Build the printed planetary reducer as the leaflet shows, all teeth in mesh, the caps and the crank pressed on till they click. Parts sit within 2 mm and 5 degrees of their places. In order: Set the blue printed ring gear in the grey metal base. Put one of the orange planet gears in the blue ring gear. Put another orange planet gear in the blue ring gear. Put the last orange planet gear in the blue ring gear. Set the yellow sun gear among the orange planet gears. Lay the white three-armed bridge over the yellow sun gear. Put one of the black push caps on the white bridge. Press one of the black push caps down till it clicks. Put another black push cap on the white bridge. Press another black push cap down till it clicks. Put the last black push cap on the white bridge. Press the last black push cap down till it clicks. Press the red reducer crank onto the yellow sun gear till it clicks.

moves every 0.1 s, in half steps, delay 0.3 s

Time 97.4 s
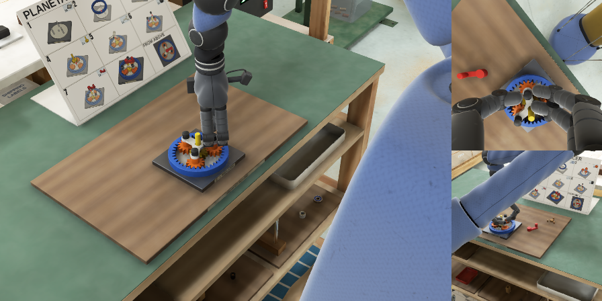C540 R489707511501600503512502401015t500480659i515518660m485518660e569579567

R502504488
R500510496
R500514496
R500516496
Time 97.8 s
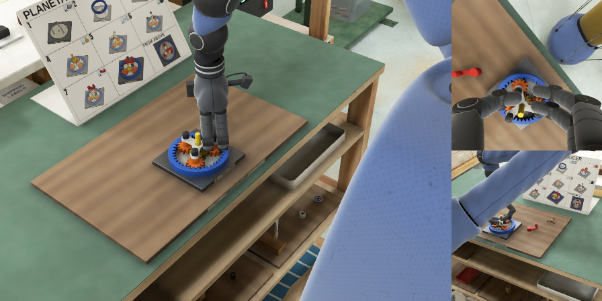C540 R490707506501600503512503401015t500480659i515519660m485518660e566578566

R500518496t500499502
R500518496e494510502
Rt500498505e497508503
Rt500498506
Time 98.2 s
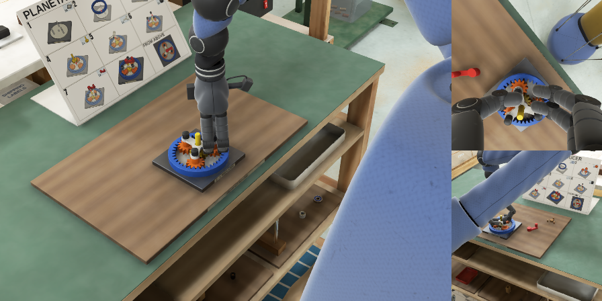C540 R490708506501600503512503401014t500482656i515519660m485518660e565579566

hold
Rt500491507i500505500m500505500
R500506494t500490508
R500496496t500488508
R500484500497496499500t500489508m500502500
